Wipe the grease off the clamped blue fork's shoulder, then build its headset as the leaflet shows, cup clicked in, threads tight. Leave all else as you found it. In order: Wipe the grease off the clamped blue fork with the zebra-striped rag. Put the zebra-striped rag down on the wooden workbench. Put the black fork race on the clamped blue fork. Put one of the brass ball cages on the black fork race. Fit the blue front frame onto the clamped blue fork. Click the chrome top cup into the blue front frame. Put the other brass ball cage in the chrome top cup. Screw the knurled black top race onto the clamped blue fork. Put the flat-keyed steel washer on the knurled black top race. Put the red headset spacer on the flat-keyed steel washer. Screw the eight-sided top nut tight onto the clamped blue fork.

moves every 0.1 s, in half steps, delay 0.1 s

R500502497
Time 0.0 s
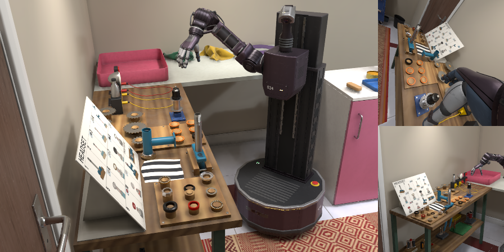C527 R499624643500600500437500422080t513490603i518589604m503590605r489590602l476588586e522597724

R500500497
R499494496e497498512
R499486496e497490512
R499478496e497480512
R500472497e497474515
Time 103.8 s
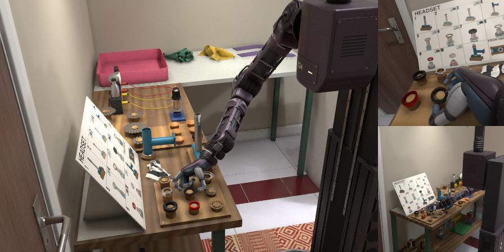C527 R495678488491563423401501512031t513509591i513570591m506537563r492534555l482533550e551624572

hold
hold
Rt501509499i502488500
Rt501511499i501488500
Rt501511499i501490500
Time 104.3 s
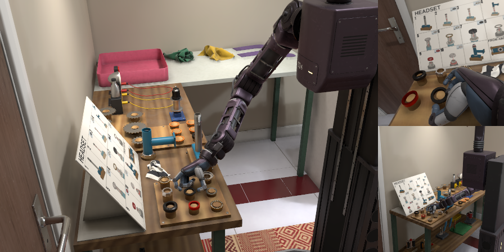C527 R495678488491563423401501512028t513511591i513567591m506537563r492534555l482533550e551624572

Rt500501499i500501499m500500499
Rt500503499i500498499m500500497r500500498l500500498
Rl501500498
Rt500503499i500496499m500500497r500500498
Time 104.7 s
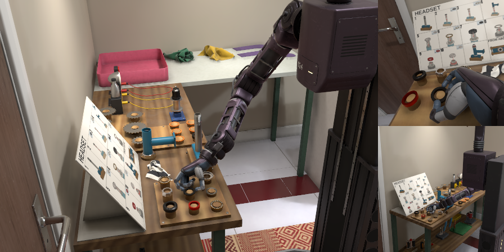C527 R495678488491563423401501512020t514517591i514562591m506537562r492534555l482533550e551624572

Rt500505499i501495499m500500497r500500498l501500498
Rr500500498
Rm500500497r500500498l500500498
Rr500500498l500500498
hold
Rm500500498r500501498l500501498
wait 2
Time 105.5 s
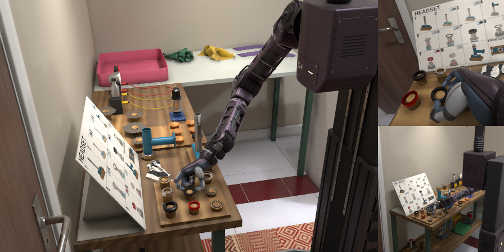C527 R495678488491563423401501512020t514517591i514561591m506537555r492534549l482534545e551624572

R502500499
R502498499
R502496499
R500494500r499501499
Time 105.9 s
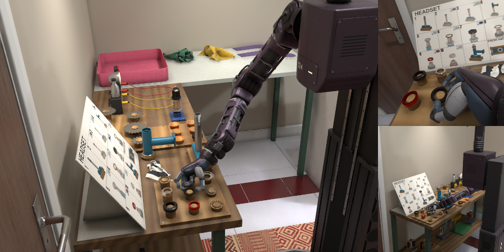C527 R495678488491563423401501512020t513517591i514561592m506537554r492535549l482534544e551624572

R500490500t501503499i500497499
R500490500i500498499m500500501r500500501l500500501
R502494499i500498500m500500502
Rt500502500
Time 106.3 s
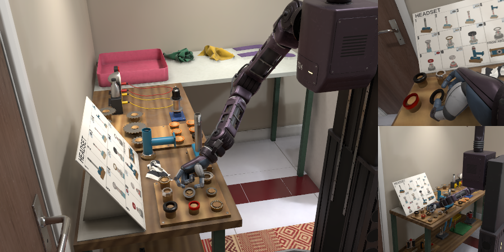C527 R495676488491563423401501512016t514519590i514559591m506537555r492535549l482534545e550623573

Ri500499500r500500501l500500501
Rt500500501m500499506r500499506l500499505
Rt500502500i500497499m500499505r500499504l500499504
Rt500499500i500500501m500500505r500499504l500499504
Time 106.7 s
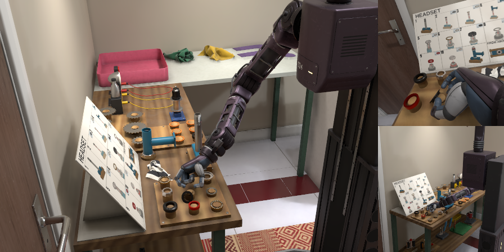C527 R495676488491563423401501512013t514521590i514558591m506536559r492534553l482533548e550623574

R502500499500502500500t500499500
R502496499503508500500t499496501i499505501
R503490500506514501500t499492501i499509500
R503484500509520498500t498490501i499511500
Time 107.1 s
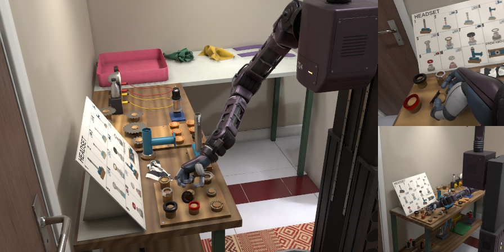C527 R495675488489563424401501515016t514519591i514559592m506537562r492534555l482533550e550623574

R504480499510524497500t499492500
R504478499512526498500
R506480501510526500500
R504486502507520499500
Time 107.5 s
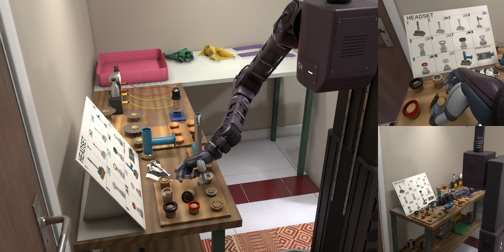C527 R495671489478568430405501531030t512510591i513569592m506537562r492534555l482533550e551624572

R503490500504514499500
R502496499503508500500
hold
hold
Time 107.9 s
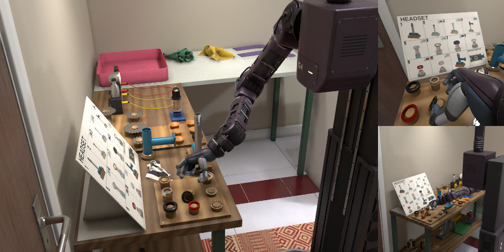C527 R496669489473570435408500539031t513510591i513569592m506537562r492534555l482533550e552625571

hold
hold
hold
R498502497
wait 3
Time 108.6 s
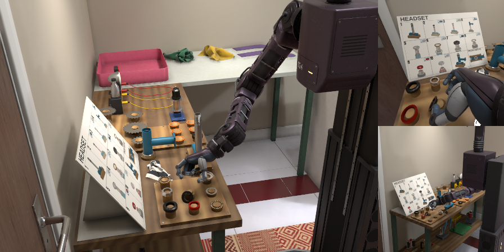C527 R495669489472570435408500539031t513510591i513569592m506537562r492534555l482533550e552625570

hold
Rt500499501i499501502
Rt502496507i499506508
Rt502489512i499514512
Rt500483511i500514510
Rt499485505i501510504
Rt499492501i501505500
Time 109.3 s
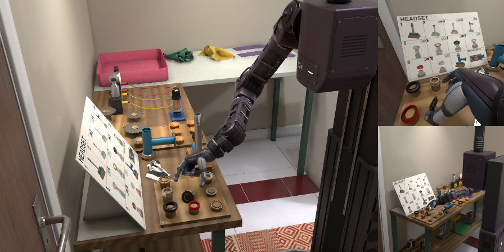C527 R495669489472570435408500539053t514495604i512586604m506537562r492534555l482533550e552625570

Rt499496499
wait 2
Rt500503501i500498501
Rt500516501i500488501
hold
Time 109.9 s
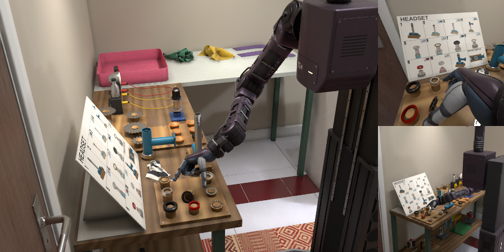C527 R495669489472570435408500539060t512490603i513588604m506537562r492534555l482533550e552625570

Rt500512500i500488500
Rt500510500i500488500
Rt500514500i500487500
Rt500513500i500488500
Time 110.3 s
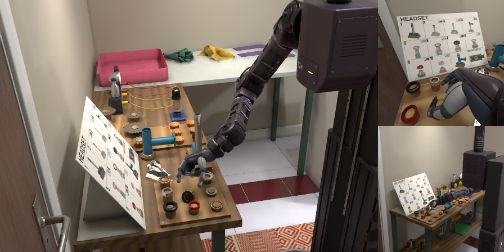C527 R495669489472570435408500539035t512507605i513572605m506537562r492534555l482533550e552625570

Rt500510500i500488500
Rt500508500i500495500
Rt500502500i500495500
Rt500504500i500497500
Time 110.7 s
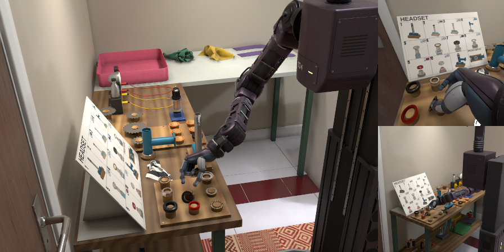C527 R495669489472570435408500539014t512520605i513558605m506537562r492534555l482533550e552625570

Rt501506498i501492498m500500499l501500499
Rt500501500i500498500m499500500l501500500
R500508497t501507498i501492498m500500499l500500499e493496501
R500518497t500498501i500502501m500500501
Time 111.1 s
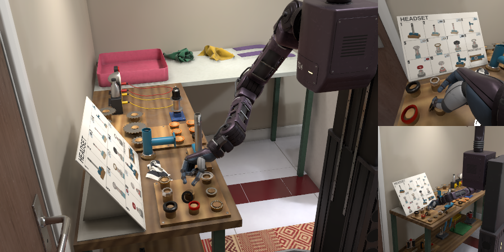C527 R495669489472570435408500539006t513526604i513552604m505537562r492534555l482533550e552625570

R500524497l500501500
R503526498t499497501l500500501
R502520499i499502500
hold
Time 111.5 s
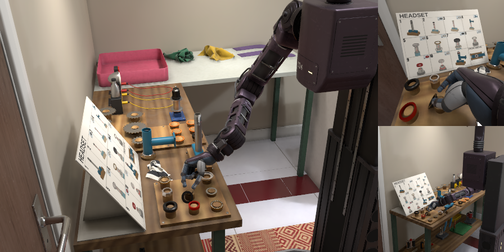C527 R495673489472570435408500539008t513524605i513554605m505537563r492534555l482533550e552626569

hold
hold
hold
R502512496
R502520496
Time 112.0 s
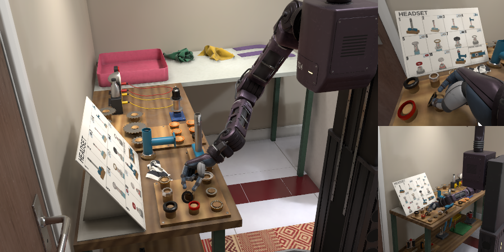C527 R495674489472570435408500539009t513524605i513554605m506537563r492534555l482533550e552626569

R502518496
hold
hold
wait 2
R494498487
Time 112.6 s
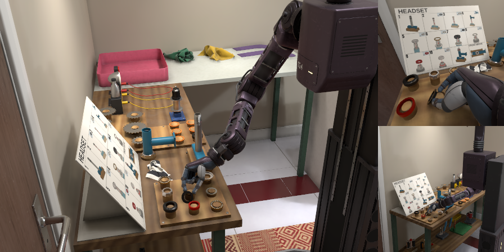C527 R495676489472570435408500539009t513524605i513554605m506537563r492534555l482533550e553627568

R488494476
R485492468
R487492467
R488494466
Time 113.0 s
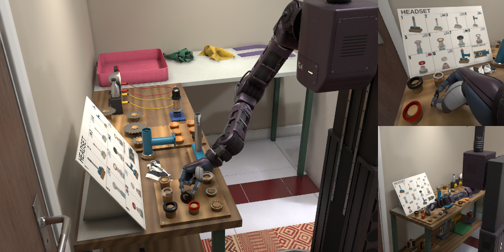C527 R493675484472570435408500539009t512524605i513554605m506537563r492534555l482533550e552627565

R489492470
R491486476e482494487
R494478487
R500470497
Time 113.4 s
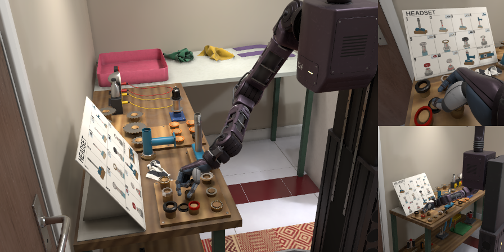C527 R491673480472571435408500539009t512524605i513554605m506537563r492534555l482533550e549628560

R502468503
R504480505
R503492500
hold
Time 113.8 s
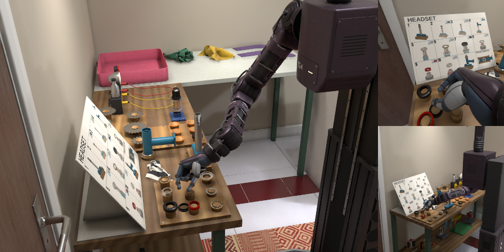C527 R491667480472571435408500539009t512524605i513554605m506537563r492534555l482533550e548626562

hold
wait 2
R500504497509496498500t500506500i500496500
R498504494517492496500
R497504492526486494500t500506500i500496500
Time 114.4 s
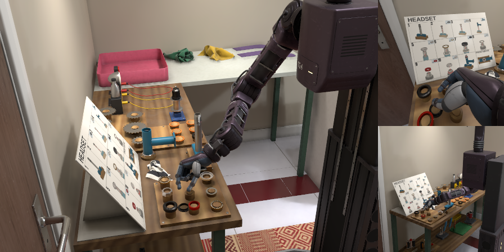C527 R492667480473572435408500538007t512525605i513554605m506537563r492534555l482533550e547626562

R497504490532484492500t500504500i500495500
R496504488535482490500t501505499i501496499m500500499
R496506488538482490500t502517493i503484493m500500498r500500498l501500498e453476476
R496506488538480490500t501506498i501495498m500500499r499500500l500500499e453474473
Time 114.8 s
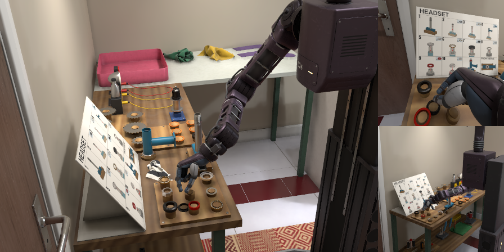C527 R491668479482584448404497529000t513532605i513548605m506537563r492534555l482533550e541623559

R496506488537480491500t501512495i502488496m500500498r500500498l500500498e458476470
R496506488537480491500t500505498i500495499m500500497r500500497l501500498e465476466
R498508488537482491500t500501500i500499500e469478464
R498512488532484492500t500495501i500503501m500500502r500500502l500500502
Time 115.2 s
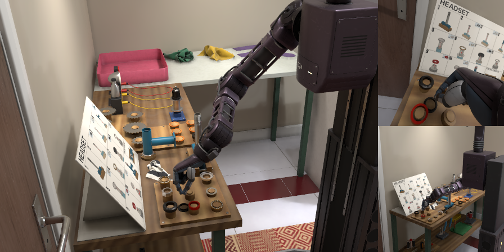C527 R490670478493595469401497515000t513536603i514544604m506537560r492534553l482533548e534619553

R500518490525488493500m500500502r500500502l500500502
R499528496515492496500
R500532497m500500502r500500501l500500501
R502526499t500500501
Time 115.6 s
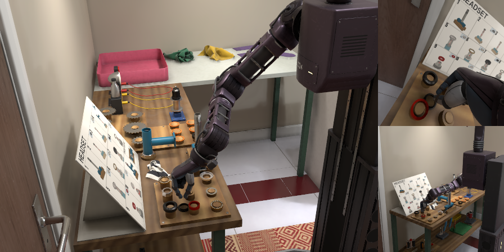C527 R490673477499599486400500507000t513532604i514547605m506537561r492533554l482533549e530617547

Rt500501500r500500501
Rt500501500
hold
hold
R502508499t500504500i500496500
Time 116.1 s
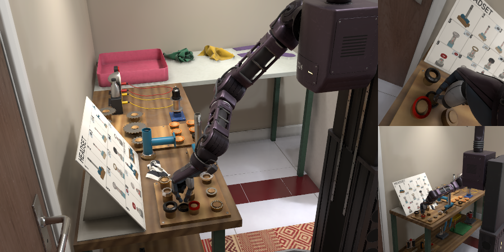C527 R490676477499599486400500506000t513532604i514547605m506537563r492533555l482533550e531618546

R503516498
R503520498t500504500i500495500
R502518499t500504499i501496499m500500499
R502512499t501510496i502489496m500500497r500501498l500501498
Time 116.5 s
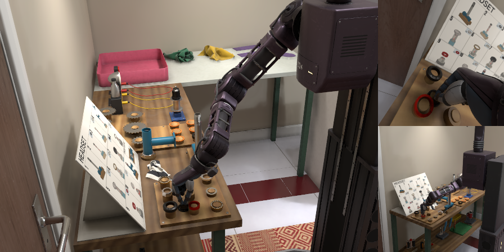C527 R490678476499599486400500506000t513534605i514545606m506537563r492533555l482533550e532618545

Rt501510497i502491497r500500497l501500498
Rt500504499i500499499m500500497l501500498
Rt500503499i500501500m500500499r500500499l500500499
Rm500500501r500500501l500500501
Rr500500502
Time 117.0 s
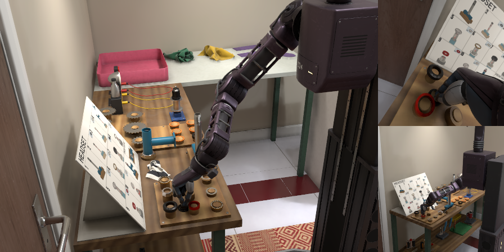C527 R490679476499599486400500506000t512533605i515542605m506537559r492534553l482533548e532619545

Rt500505499m500500502
Ri500499500
hold
R502504499
R502508499t501506498i501496499m500500499
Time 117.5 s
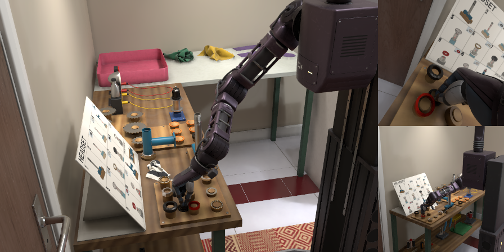C527 R490679476499599486400500506000t512534605i515543606m506537561r492534554l482533549e532619545

R502510499r500501499l500500499
R500510497
Rm500500499
Rm500500499r500500499l500500499
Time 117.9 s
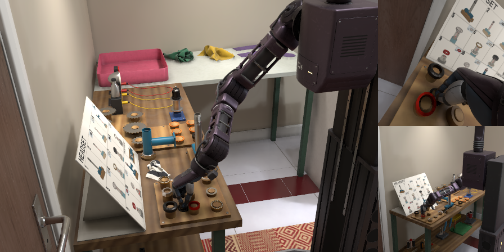C527 R490681476499599486400500506000t512535605i515543606m506537560r492534554l482533548e533619544

Rm500500498
Rr500500499l500501499
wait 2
Ri500496498
Rt500504498
R503502500r500500499
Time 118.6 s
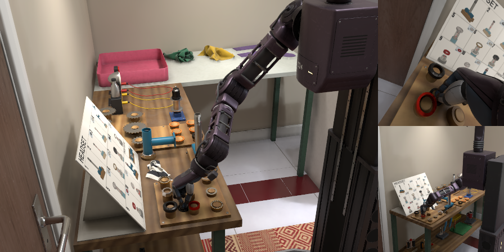C527 R490681476499599486400500506000t512534605i515543605m506537558r492534552l482534547e533619544

R504502505t500502499i500501500m500500501r499500500
R506502508m500500502r500500501l501499501
R507500512i500501500r500500502
R508500514t500504499
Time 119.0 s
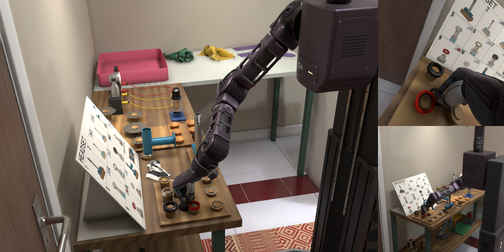C527 R491681477499599486400500506000t512533605i515542605m506537559r492534552l482534547e533619545

R507502512l500500501
R506502508
R505498503
R502490499
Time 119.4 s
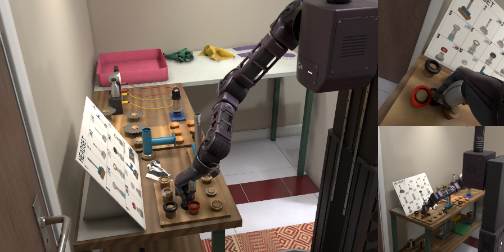C527 R492681480499599486400500506000t512533605i515542605m506537560r492534554l482533549e534619548

R499480496
R499468496e484486505
R500456497m500500501e482482509
R500450497e482482509
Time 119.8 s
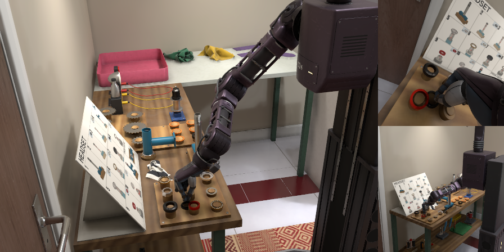C527 R492676479499599486400500506000t512533605i515542605m506537560r492534554l482533549e533618549

R502450499e485484510
R502458499
R502476499
hold
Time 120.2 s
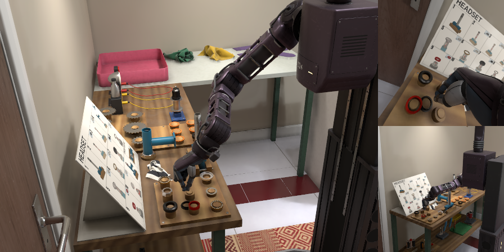C527 R492667479499599486400500506000t512533605i515542605m506537561r492534554l482533549e530615551

hold
hold
hold
hold
hold
Rm500500499
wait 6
Rt500504498l500500499
Rr500500499
Rt501505498i501498499m500500499
Rm500500498r500500498l500500499
Rt500501500i500505501m500500499r500500499
Rt500487502i498521503
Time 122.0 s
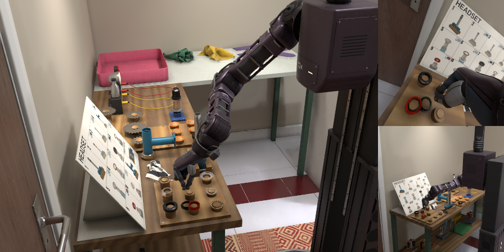C527 R492666479499599486400500506000t512533604i516541605m506537559r492534552l482533548e529615551

Rt499471502i498534502m500500502r500500501l500500501
Rt501463500i498541498m500500503r500500502
Rt501466496r500499502
Rt501479496i499520496r500500502l500500501
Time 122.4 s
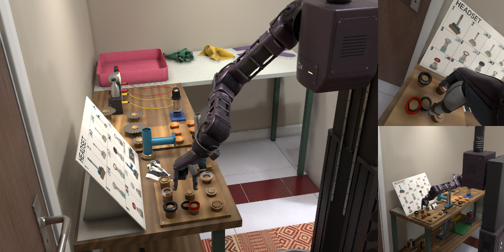C527 R492666479499599486400500506040t512503606i514575607m506537561r492534554l482533548e529615551

Ri499511496l500500501
Rt500497499
Rl501500501
Rt500505502i500497501
Rt501510500i500490495
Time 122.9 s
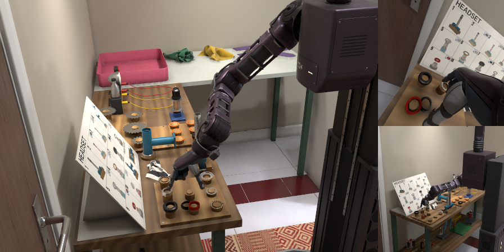C527 R492666479499599486400500506060t512489603i513586605m506537562r492534555l482533550e529615551

Rt501515495i500488491
Rt500514489i500489487
Rt500511488i501491490
Rt500507492i500497495
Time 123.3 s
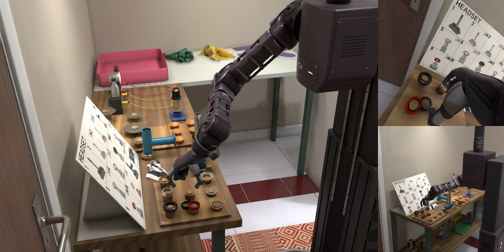C527 R492666479499599486400500506038t513504599i513572597m506537562r492534555l482533550e529615551

Rt500504496i500497498
Rt500503498
hold
hold
hold
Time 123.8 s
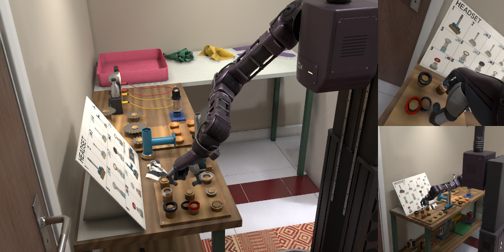C527 R492666479499599486400500506027t513512590i513567592m506537562r492534555l482533550e529615551

R500506497506494501500
R502514496510486500500
R503520495516478498500
R503524495517474499500
R503528495516476498500
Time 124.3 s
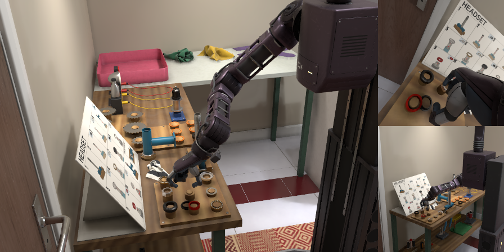C527 R492668479500599490400500500027t513512590i513567592m506537562r492534555l482533550e529614550

R502530496512482498500
R502534499507490499500
R502536499
R502528499
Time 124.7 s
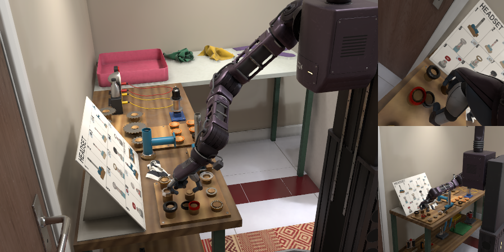C527 R492673479502600500401502486027t513512590i513567592m506537562r492534555l482533550e528614548

hold
hold
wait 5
R503500500
hold
